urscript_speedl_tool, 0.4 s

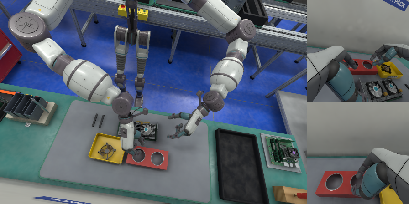R 28 779 165, 51 85 -13, -37 8 -93, 11, tips 21 36 153, 23 80 155, 8 54 93. L 185 751 269, -76 65 8, 10 0 99, 57, tips 22 -5 153, 21 -111 154, 9 -55 92. Camera 888, 11 87 48, 99 -12 0

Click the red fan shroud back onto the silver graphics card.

speedl(in_tool([0.046, 0.060, 0.064, 0.18, 0.26, -0.47]), a=5) # right
rq_move(232) # right
set_thumb([0.000, 0.000, 0.000]) # right
set_index([0.000, 0.000, 0.000]) # right
set_middle([0.000, 0.000, 0.000]) # right
speedl(in_tool([0.000, 0.000, 0.000, 0.00, 0.00, 0.00]), a=5) # left
rq_move(133) # left
set_thumb([0.000, 0.000, 0.000]) # left
set_index([0.000, 0.000, 0.000]) # left
set_middle([0.000, 0.000, 0.000]) # left
